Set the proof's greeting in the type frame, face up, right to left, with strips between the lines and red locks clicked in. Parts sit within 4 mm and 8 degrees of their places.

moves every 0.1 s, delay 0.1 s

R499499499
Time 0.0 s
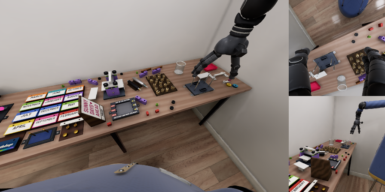C548 R589574353500600500401500516152t500408677i515590678m485590678e659467271

hold
hold
R498499499e503499502
Re503497503
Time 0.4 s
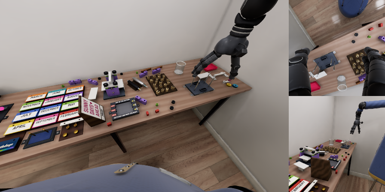C548 R589575353500600500401500516152t500408677i515590678m485590678e659467271

Re504496504
Re505496504
R499499499e505495505
Re505494505
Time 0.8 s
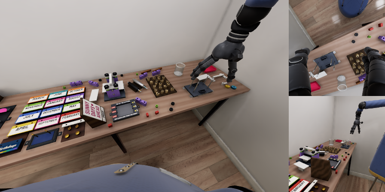C548 R589581353500600500401500516152t500408677i515590678m485590678e660469273

Re505493506
Re505492507
Re505492507
Re505492507
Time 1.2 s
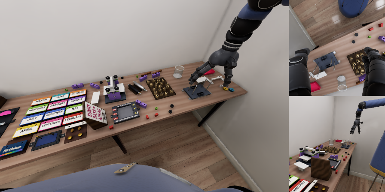C548 R589589353500600500401500516152t500408677i515590678m485590678e661473276

Re505492507
R499499499e505492507
Re505492507
Re505492507
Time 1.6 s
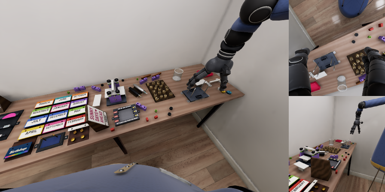C548 R589598353500600500401500516152t500408677i515590678m485590678e662477280

Re504492508
Re504491508
Re504491508
Re504492507
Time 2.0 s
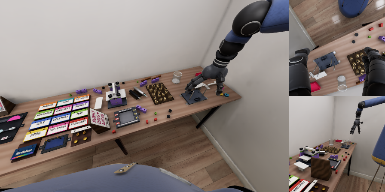C548 R589609353500600500401500516152t500408677i515590678m485590678e663482284

Re504494506
Re503496505
Re503496504
R499498499
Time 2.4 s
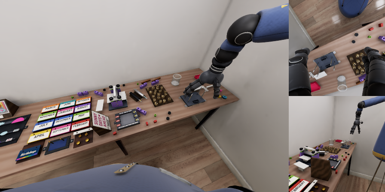C548 R589614353500600500401500516152t500408677i515590678m485590678e663485287

Re503498502
hold
R498497500
R498498499
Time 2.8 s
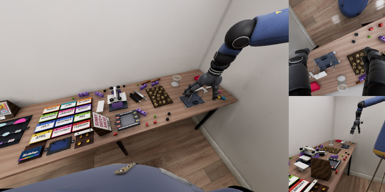C548 R589617353499600500401500516152t500408677i515590678m485590678e663486288

hold
hold
hold
B505505508
B515515522
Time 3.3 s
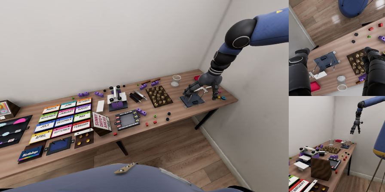C548 R589616353499600500401499516152t500408677i515590678m485590678e662486290

B523523532
B524523533
B517516524
hold
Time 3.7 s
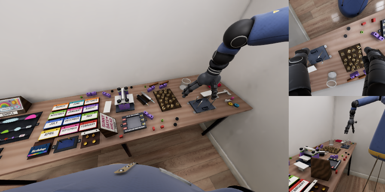C549 R588617353500600499401500516152t500408677i515590678m485590678e662485289

hold
hold
hold
hold
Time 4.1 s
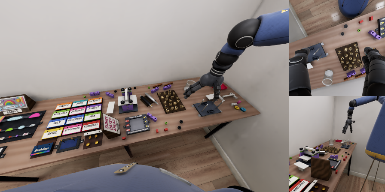C548 R589616352499600501401499517152t500408677i515590678m485590678e663486288

hold
hold
hold
hold
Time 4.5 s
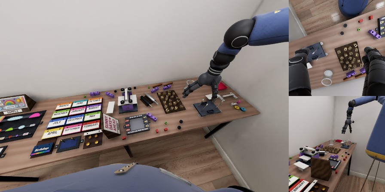C548 R589616353500600499401500516152t500408677i515590678m485590678e664485286

hold
hold
hold
hold
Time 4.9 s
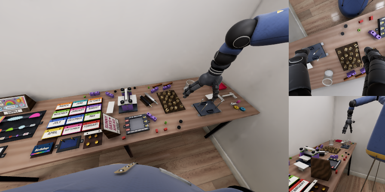C548 R588616353499600500401499516152t500408677i515590678m485590678e663486288

hold
hold
hold
hold
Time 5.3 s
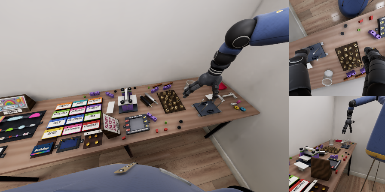C548 R589616353499600500401499516152t500408677i515590678m485590678e664485287

hold
R498499500
R498499500500502500500t500507500i500494500m500494500
R497499501500507500500t500512500i500488500m500488500e507515503
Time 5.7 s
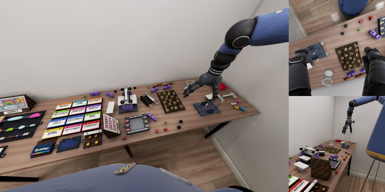C548 R588616353499600500402499518152t500410677i515588678m485588678e663486287

R496498504500515500500t500511500i500489500m500489500e508520506
R494499507500524500500t500509499i500490499m500490499
R492499509500531499500t500507499i500489499m500489499
R491499510500534499500t500506500i500489500m500489500
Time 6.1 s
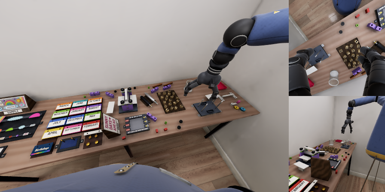C548 R587616356499600500410499544129t500423677i515575678m485575678e664491292

R490498510500535500500t500506500i500488500m500488500e495504510
R492499510500535500500t500507500i500488500m500488500e496503509
R492498510501535500500t500508500i500488500m500488500e496505509
R492499510501534500500t500508500i500488500m500488500e497506509
